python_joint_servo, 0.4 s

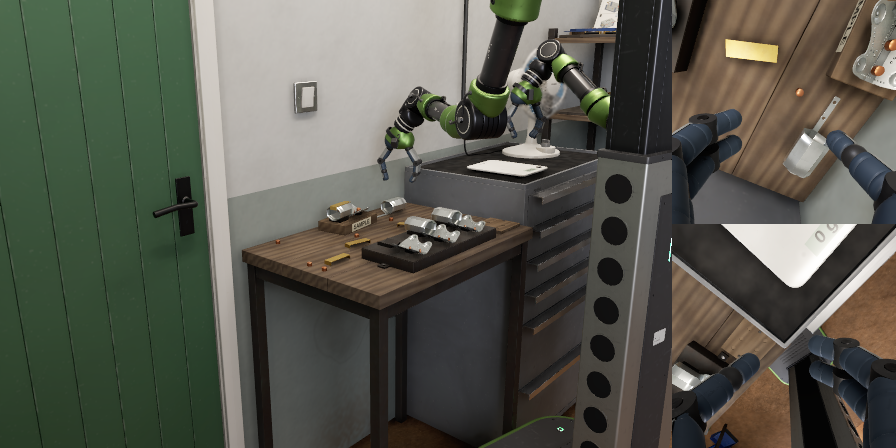R joints 7 -7 133 37 -103 131, 409 -197 266, 0 0 -100, -52 -85 0, 39, tips 0 -29 145, 12 28 146, -12 28 146. L joints -17 19 79 -32 -73 -126, 618 112 142, -1 0 -100, 83 56 -1, 68, tips 0 44 146, 12 -42 147, -12 -42 147. Torso joints 807. Base. Camera -891 1354 558, 80 -53 -28, -56 -83 -2
right.servo_j([0.125, -0.123, 2.315, 0.647, -1.801, 2.278])
right.gripper.move(0.039)
right.move_thumb(0.000, -0.029, 0.145)
right.move_index(0.012, 0.028, 0.146)
right.move_middle(-0.012, 0.028, 0.146)
left.servo_j([-0.301, 0.333, 1.375, -0.551, -1.281, -2.207])
left.gripper.move(0.068)
left.move_thumb(0.000, 0.044, 0.146)
left.move_index(0.012, -0.042, 0.147)
left.move_middle(-0.012, -0.042, 0.147)
torso.move(0.807)
base.move(0.000, 0.000, 0.000)

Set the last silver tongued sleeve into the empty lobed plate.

right.servo_j([0.126, -0.125, 2.317, 0.648, -1.802, 2.278])
right.move_index(0.012, 0.027, 0.147)
right.move_middle(-0.012, 0.027, 0.146)
left.servo_j([-0.286, 0.545, 1.063, -0.373, -1.001, -2.536])
left.gripper.move(0.069)
left.move_index(0.012, -0.043, 0.147)
